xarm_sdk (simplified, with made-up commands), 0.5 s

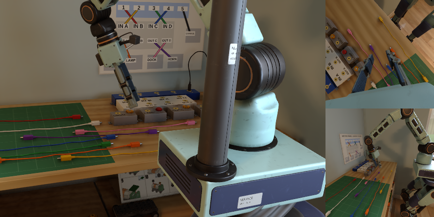R 464 106 133, -18 -37 -91, -91 42 1, 46. Base. Camera -597 453 501, 87 -37 -34, -37 -93 6
arm.set_servo_cartesian([463.9, 105.9, 132.7, 179.6, -24.0, -114.8])
arm.set_gripper_position(285)
base.move(0.0, 0.0, 0.0)

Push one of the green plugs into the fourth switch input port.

arm.set_servo_cartesian([448.1, 182.2, 113.2, 179.5, -36.3, -97.4])
base.move(0.1, 0.0, 0.0)
